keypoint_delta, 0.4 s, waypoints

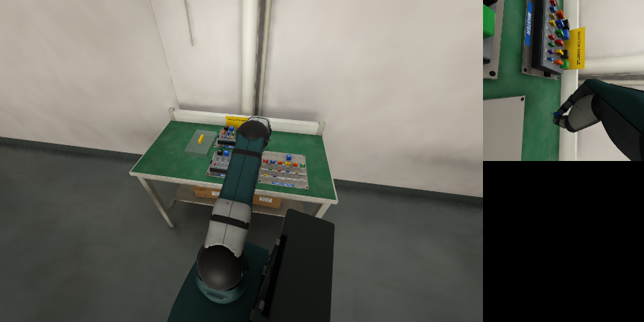R 167 706 870, 56 79 26, -42 0 91, 0, tips 15 38 124, 16 53 126, 6 45 62. Base. Head -68 46. Camera 1618, 0 72 69, 100 0 0

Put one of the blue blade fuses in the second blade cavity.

R499500501500501499501501499t501508498i501491497m500500500 B394487646 E501500
